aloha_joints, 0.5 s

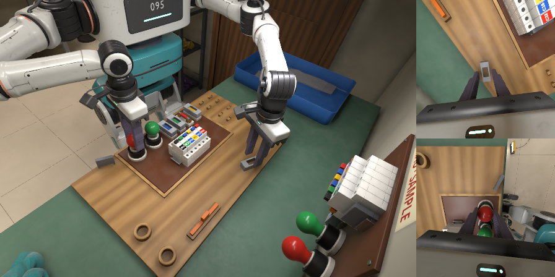R joints 85 65 -83 135 -90 93 163, 321 -238 89, 0 0 -100, -100 5 0, 43. L joints 92 -4 -102 42 -80 83 -64, 584 2 60, 0 0 -100, -95 33 0, 38. Torso joints 319. Base. Camera 765 -440 613, -43 52 -74, 71 70 8
[1.605, -0.071, -1.780, 0.728, -1.390, 1.452, -1.118, 0.30, 1.483, 1.130, -1.456, 2.352, -1.569, 1.620, 2.838, 0.33, 0.319, 0.000, 0.000, 0.000]

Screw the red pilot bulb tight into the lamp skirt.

[1.604, -0.071, -1.780, 0.728, -1.390, 1.452, -1.118, 0.30, 1.486, 1.128, -1.453, 2.350, -1.564, 1.624, 2.847, 0.41, 0.319, 0.000, 0.000, 0.000]
